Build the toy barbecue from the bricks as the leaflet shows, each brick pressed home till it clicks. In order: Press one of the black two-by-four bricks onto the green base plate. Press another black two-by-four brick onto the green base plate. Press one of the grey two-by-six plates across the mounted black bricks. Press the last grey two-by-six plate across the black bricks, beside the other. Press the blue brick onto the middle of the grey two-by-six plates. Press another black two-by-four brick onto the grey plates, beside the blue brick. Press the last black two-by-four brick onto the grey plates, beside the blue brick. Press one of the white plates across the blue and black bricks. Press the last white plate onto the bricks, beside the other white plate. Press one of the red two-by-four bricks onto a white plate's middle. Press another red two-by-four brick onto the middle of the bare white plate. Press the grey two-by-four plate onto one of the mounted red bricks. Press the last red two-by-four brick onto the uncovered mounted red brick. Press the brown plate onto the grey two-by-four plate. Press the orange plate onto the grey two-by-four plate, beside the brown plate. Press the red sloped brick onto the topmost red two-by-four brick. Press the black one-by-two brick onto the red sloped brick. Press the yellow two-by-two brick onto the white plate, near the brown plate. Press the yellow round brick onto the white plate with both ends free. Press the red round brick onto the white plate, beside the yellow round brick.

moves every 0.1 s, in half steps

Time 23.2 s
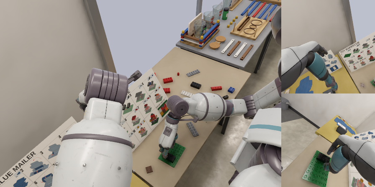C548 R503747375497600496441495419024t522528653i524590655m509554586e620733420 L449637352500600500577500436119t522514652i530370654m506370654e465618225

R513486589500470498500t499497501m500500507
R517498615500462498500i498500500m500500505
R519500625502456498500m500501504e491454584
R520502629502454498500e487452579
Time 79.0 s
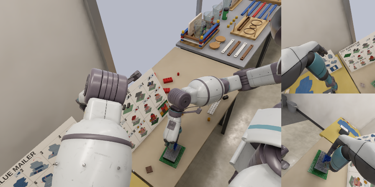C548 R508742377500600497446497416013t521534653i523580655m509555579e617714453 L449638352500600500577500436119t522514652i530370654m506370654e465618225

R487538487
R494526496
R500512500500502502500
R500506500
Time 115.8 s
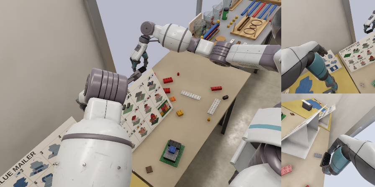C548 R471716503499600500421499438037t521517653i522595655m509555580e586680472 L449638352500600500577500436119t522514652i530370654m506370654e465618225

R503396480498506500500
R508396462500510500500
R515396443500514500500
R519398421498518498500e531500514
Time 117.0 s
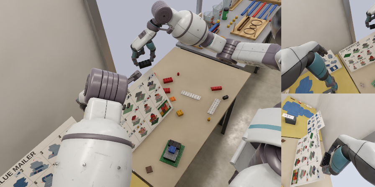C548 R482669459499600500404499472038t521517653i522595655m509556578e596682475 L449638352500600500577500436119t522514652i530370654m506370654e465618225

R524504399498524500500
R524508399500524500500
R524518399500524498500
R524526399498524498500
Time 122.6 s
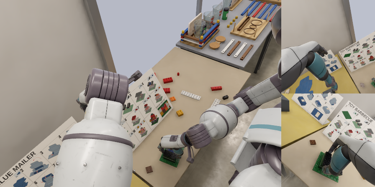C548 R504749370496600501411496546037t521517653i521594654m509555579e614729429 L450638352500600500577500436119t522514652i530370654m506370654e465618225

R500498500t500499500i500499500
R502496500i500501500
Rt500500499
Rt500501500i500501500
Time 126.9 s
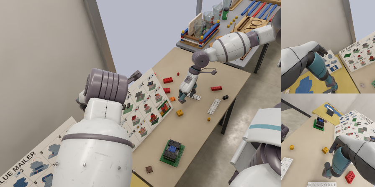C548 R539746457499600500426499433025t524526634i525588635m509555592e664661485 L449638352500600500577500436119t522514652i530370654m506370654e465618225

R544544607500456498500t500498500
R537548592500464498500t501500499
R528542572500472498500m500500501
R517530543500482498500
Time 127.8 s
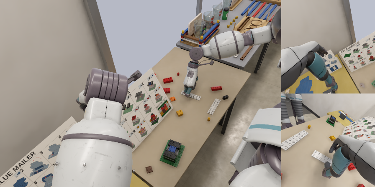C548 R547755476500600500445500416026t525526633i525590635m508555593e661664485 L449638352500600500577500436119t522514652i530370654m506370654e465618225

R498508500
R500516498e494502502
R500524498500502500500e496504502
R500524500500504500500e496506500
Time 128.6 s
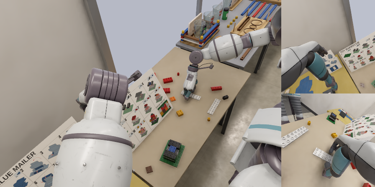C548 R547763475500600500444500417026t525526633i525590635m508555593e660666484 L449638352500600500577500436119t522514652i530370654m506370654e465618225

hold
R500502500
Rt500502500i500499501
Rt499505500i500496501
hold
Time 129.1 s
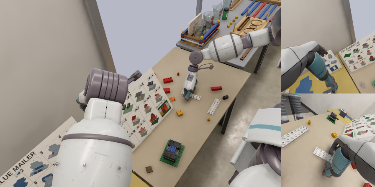C548 R547763475500600500444500417022t524529634i525588635m508555593e660666484 L449638352500600500577500436119t522514652i530370654m506370654e465618225

Rt500504500i501495500
Ri500495500
Rt500502500i500495500
Rt500502500i500495500
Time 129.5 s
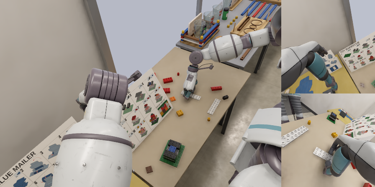C548 R547763475500600500444500417016t524532634i526582635m508555593e660666484 L449638352500600500577500436119t522514652i530370654m506370654e465618225

Rt500503500i501495501
Rt500503500i501495501
Rt500499499i500499500
Rt500501498i500498498m500500497
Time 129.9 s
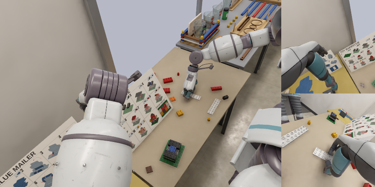C548 R547763475500600500444500417014t524533633i526580636m508555593e660666484 L449638352500600500577500436119t522514652i530370654m506370654e465618225

R502504500t500502498m500499496
Rt500504499i500497499
Rm500500496
Rm501500496
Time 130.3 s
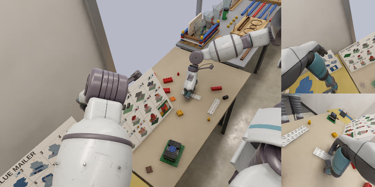C548 R547763475500600500444500417013t524534633i526580635m508554588e660666484 L449637352500600500577500436119t522514652i530370654m506370654e465618225

Ri501495499m501500496
Rm500500496
hold
R498500498500502500500m500500496
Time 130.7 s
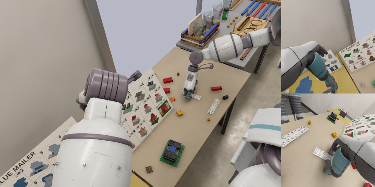C548 R547763475500600500444500417013t524534633i526580635m509554583e660666484 L449638352500600500577500436119t522514652i530370654m506370654e465618225

R496496494
R491482481500508500500m500500497
R484458463500516500500m500501498
R474432440500528500500
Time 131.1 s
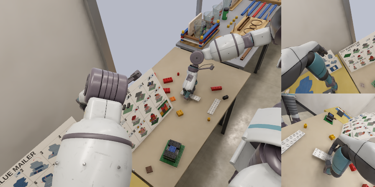C548 R545758470500600500437500422013t524534634i526580636m509555580e661665484 L449638352500600500577500436119t522514652i530370654m506370654e465618225

R463412420500536500500
R456404405500542500500
R454408399500544500500
R454426395500546500500e492508500
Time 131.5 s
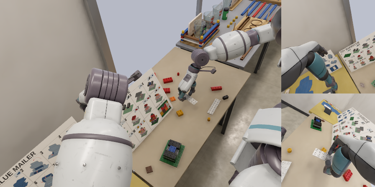C548 R536739451501600501418501443013t524534634i526580636m509555580e664660485 L449637352500600500577500436119t522514652i530370654m506370654e465618225

R452448395500548500500e478536493
R452472393500548500500
R452486393500548500500
R450496391500548500500
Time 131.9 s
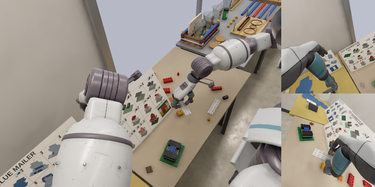C548 R527733430502600500404502473013t524534634i526580636m509555580e657669483 L449638352500600500577500436119t522514652i530370654m506370654e465618225

R450500393500550500500
R450502393500550500500
R452502393500548500500
R450502391502548500500e386610429
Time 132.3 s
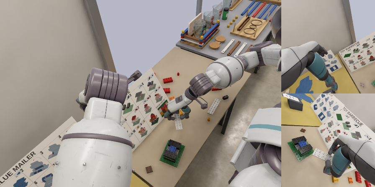C548 R517733409501600498400502507013t524534634i526580636m509555580e640691475 L449638352500600500577500436119t522514652i530370654m506370654e465618225

R450506391502548498500e377606417
R452514393502548498500e377600405
R456526399502544498500
R463538412502538498500
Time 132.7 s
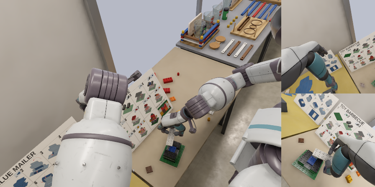C548 R507736388501600497407502538013t524534634i526580636m509555580e617710457 L449638352500600500577500436119t522514652i530370654m506370654e465618225

R472548432502528498500
R483552455502518498500
R491548477502510498500e492518471
R498538492e503508490
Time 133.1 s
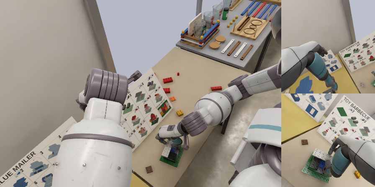C548 R504745380502600498413503549013t524534634i526580636m509555580e610719444 L449637352500600500577500436119t522514652i530370654m506370654e465618225

R500522500e506502500
R502512500
hold
hold
hold
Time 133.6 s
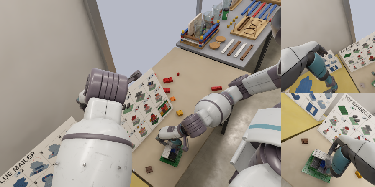C548 R504747380502600498413503549013t524534634i526580636m509555580e610720443 L449638352500600500577500436119t522514652i530370654m506370654e465618225

R502504498494502506500
R504506496487504509500
R504506498490504507500
R500504500
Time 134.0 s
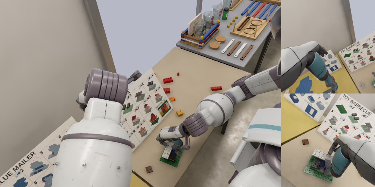C548 R504748380498600492414502550013t524534634i526580636m509555580e615721443 L449638352500600500577500436119t522514652i530370654m506370654e465618225

R500504500
R500506498
R500504500
R500504500
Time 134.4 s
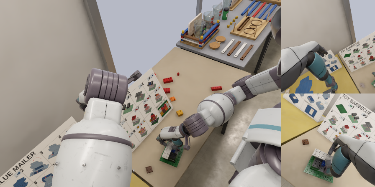C548 R504749379497600492414502550013t524534634i526580636m509555580e615721443 L449638352500600500577500436119t522514652i530370654m506370654e465618225

hold
R500504500
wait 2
R500502500t500501500i500497499
R500500500t500499500i500499500
R500498500i500501500
Rt500499500
Rt500499500i500502500
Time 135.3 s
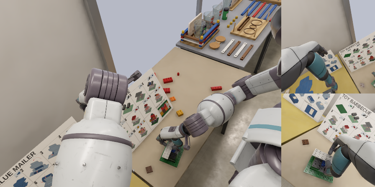C548 R504749380498600492414502550014t524533634i526581636m509555580e615721443 L449638352500600500577500436119t522514652i530370654m506370654e465618225

R500498500t500496500i499506500m500499505
R500492500t500495500i499507500m500500507
R500488500t500503500i500497500m500500512
R500486500m500500509
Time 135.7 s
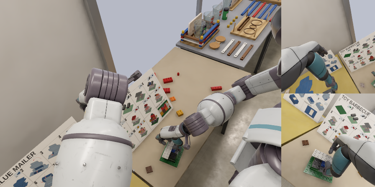C548 R504747379497600492414502550017t524531634i526583636m509554589e615721443 L449638352500600500577500436119t522514652i530370654m506370654e465618225

R500486500i501494500
R500490500502500502500t500504500i501495500
R500496500506500502500i501495500
R502502500508500502500i500494500
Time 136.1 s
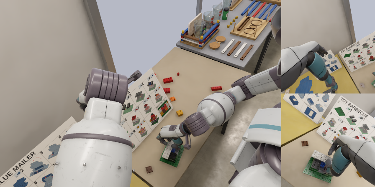C548 R504745380496600495414500550008t524536634i527576636m509554593e614721443 L449638352500600500577500436119t522514652i530370654m506370654e465618225

R500502498508500502500t500502500i500494500e492498504
R500502498508500502500t500503500
R500502498510500503500t500504500
R502502500510500503500t500505499
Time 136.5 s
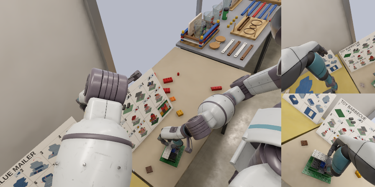C548 R504746380495600501414495550003t524540634i527571636m509554593e613720443 L449638352500600500577500436119t522514652i530370654m506370654e465618225

R502502500508500502500t500505499
R500504500t500505500
R500508498502500500500t500500499i500498499
R500512500t500502499i501496498m500500498
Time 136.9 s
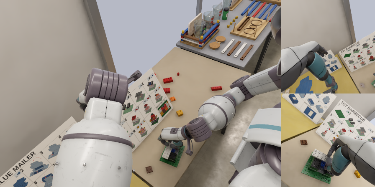C548 R504747380494600504414493550000t524544633i527570635m509554593e612721443 L449637352500600500577500436119t522514652i530370654m506370654e465618225

R500516500t500502500i500500499m500500501
R500518500t500502500i500499500m499500500
R500522500t500503500i500498500m500500497
R500528502t501504499i501496499
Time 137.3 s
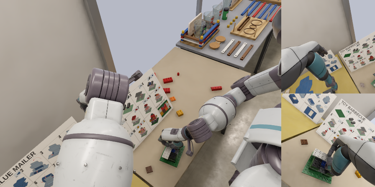C548 R504748379493600503414492550000t524547631i528567633m508554590e613721442 L450637352500600500577500436119t522514652i530370654m506370654e465618225

R500532502t501504499m500500496
R500536502m500500496
R500536502t501500502m500500496
R500540502m500500496
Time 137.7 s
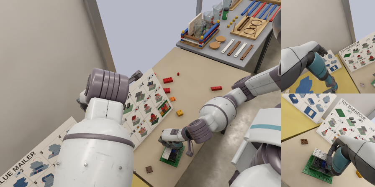C548 R504749379492600503414492550000t524549629i529566631m509554585e614721442 L450637352500600500577500436119t522514652i530370654m506370654e465618225

R500546502t501501502m500500496e508502500
Rt501502502i500498502m500500496
Rt501503502i500497502m500500496
Rt501505501i500495501m500501497
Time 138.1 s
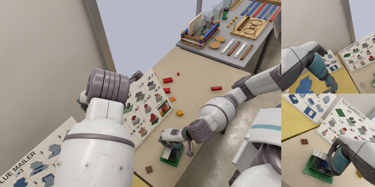C548 R504749379492600503414492550000t524549628i529566630m509555581e614721442 L450638352500600500577500436119t522514652i530370654m506370654e465618225

Rm500501498
hold
R500542504m500501499
R500534504
R500526504
R500520504
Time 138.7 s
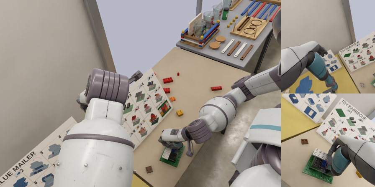C548 R504749379493600503414492550000t524549628i528565630m509556579e614721442 L450638352500600500577500436119t522514652i530370654m506370654e465618225

R500512502
R500506502t502503501i500498501
R500500502t502502501i500499501m500499501
R500494502t501498502i499504502m500499506
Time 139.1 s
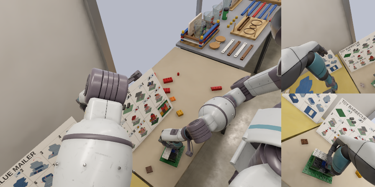C548 R504749379494600503414493550000t524549630i528565632m509556579e613721442 L449637352500600500577500436119t522514652i530370654m506370654e465618225

R502486504500498500500t500495502i499507502m500497510
R504478504500494500500t500490502i498511502m500499509e497486516
R513478513500484500500t500488502i498512502e512474537
R527482524500470498500t500487502i498512501m500500503e536458562
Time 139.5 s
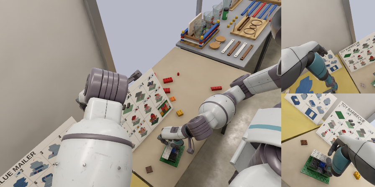C548 R505744380493600504411492546004t524540633i526576635m509554589e613719445 L449637352500600500577500436119t522514652i530370654m506370654e465618225

R542492539498456498500t500488502i499512500m500500503e567438588
R551496549498442498500t500489501i499511500m500500504e586414607
R559502556496434498500i499507500e597396612
R561502558496430498500t500496499e596382608
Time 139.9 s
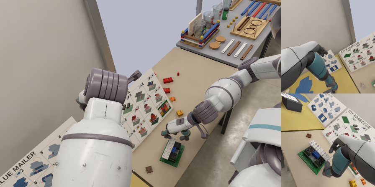C548 R514743389494600502401494511024t524527635i525590635m509554593e628704465 L449637352500600500577500436119t522514652i530370654m506370654e465618225

R561502556496430496500t500499499e586374597
R561502556496430496500e571370584
R559500556496430498500e558370572
R559502556496432498500
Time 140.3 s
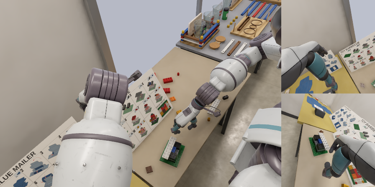C548 R525743398495600500405495469026t524526634i525590635m509554593e642679481 L449637352500600500577500436119t522514652i530370654m506370654e465618225

R555500555496434498500
R551500553496438496500
R549500549498440496500
R549500547498440496500
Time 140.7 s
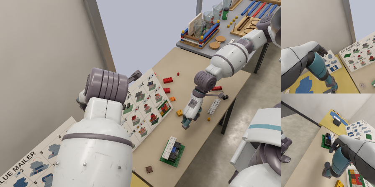C548 R537743410496600498431496427026t524526634i525590635m509554593e647660489 L449637352500600500577500436119t522514652i530370654m506370654e465618225

R549502547498440496500
R551500549498438498500
R555500551500432498500
R559500554500430496500
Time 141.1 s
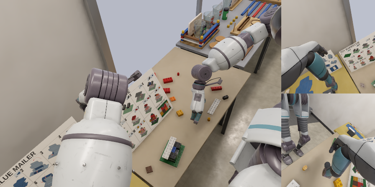C548 R547743420497600498468497405026t524526634i525590635m509554593e650653491 L449637352500600500577500436119t522514652i530370654m506370654e465618225

R559500554500430496500e488484505
R559502554500430496500e486484505
R557500555502428498500e484486505
R559504556502428498500e484492505
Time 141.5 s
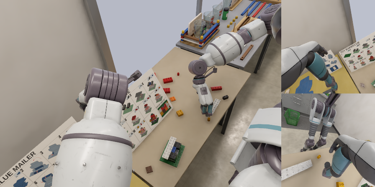C548 R559743430499600498516498401026t524526634i525590635m509554593e649650492 L449637352500600500577500436119t522514652i530370654m506370654e465618225

R559508554502428496500e486492505
R559522554502430496500e484498503
R557534553504430498500e484502501
R555550547502436498500e486510501
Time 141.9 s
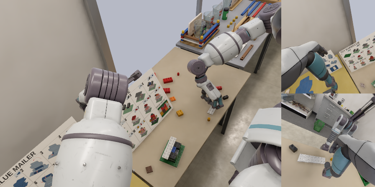C548 R571747441499600499560499420026t524526634i525590635m509554593e647649492 L449638352500600500577500436119t522514652i530370654m506370654e465618225

R546552543502446498500e488510499
R532542532502462498500
R519526517504478498500
R510514505502490498500
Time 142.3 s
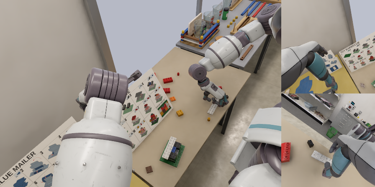C548 R578755448499600499580500440026t524526634i525590635m509554593e646651492 L449637352500600500577500436119t522514652i530370654m506370654e465618225

hold
hold
hold
R500508502
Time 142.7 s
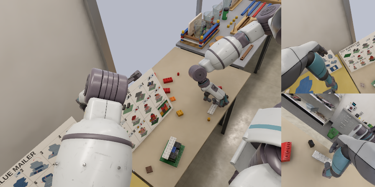C548 R578756448500600500581500441026t524526634i525590635m509554593e646651492 L449637352500600500577500436119t522514652i530370654m506370654e465618225

R500516500
R500524500500502500500
R500524498500504500500
R500524500
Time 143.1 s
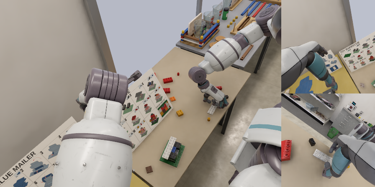C548 R578760448500600500580500440026t524526634i525590635m509554593e645653491 L449638352500600500577500436119t522514652i530370654m506370654e465618225

R502522500
R502518500
R500512500
hold
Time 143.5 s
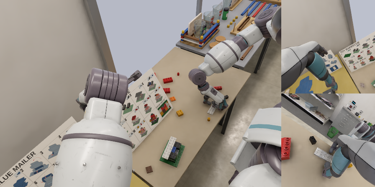C548 R578763448500600500580499440026t524526634i525590635m509554593e644655491 L449638352500600500577500436119t522514652i530370654m506370654e465618225

hold
Rt500502500i500498500
Rt500505499i501495500
hold
Rt500504500i501495501
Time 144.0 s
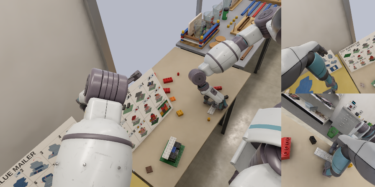C548 R578763448500600500580499440020t524530633i525587635m509554593e644655491 L449638352500600500577500436119t522514652i530370654m506370654e465618225

R500502500i500496500
Ri500496500
Rt500502500i500495500
Rt500503500
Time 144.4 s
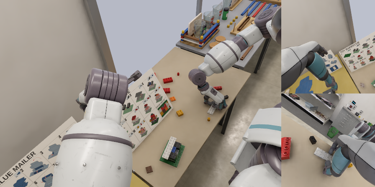C548 R578763448500600500580500440015t524532633i526582635m509554593e644655491 L449638352500600500577500436119t522514652i530370654m506370654e465618225

Rt500504500i501496501
Rt500500499i500500501
R500502500500502500500t500501499i500498499m500500498
Rt500502499m500499496
Rt500504499i500497499
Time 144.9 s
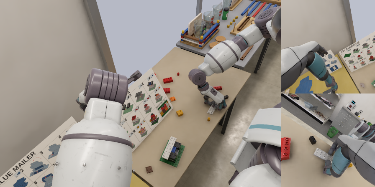C548 R578763448500600500579500439013t524533633i526580635m509554591e644655491 L449638352500600500577500436119t522514652i530370654m506370654e465618225

Rm500500496
Rt500502499m500500496
Rm500500496
Rm500500496
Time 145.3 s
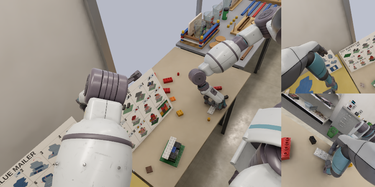C548 R578763448500600500579500439012t524534633i526580635m509553586e644655491 L449638352500600500577500436119t522514652i530370654m506370654e465618225

hold
R498498498
R496492496500504500500m500501498
R489470487500514500500
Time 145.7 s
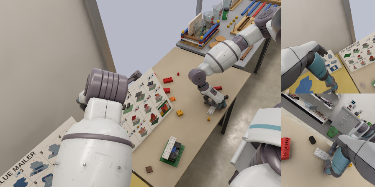C548 R578763447500600500579500438012t524534633i526581635m509554583e644655491 L449638352500600500577500436119t522514652i530370654m506370654e465618225

R477438477500530500500t500503499i501494498m500501498
R464412464498544498500m500501498e516468507
R455400453496558498500e518466507
R451408447496566496500i501495498m500501498e520474503
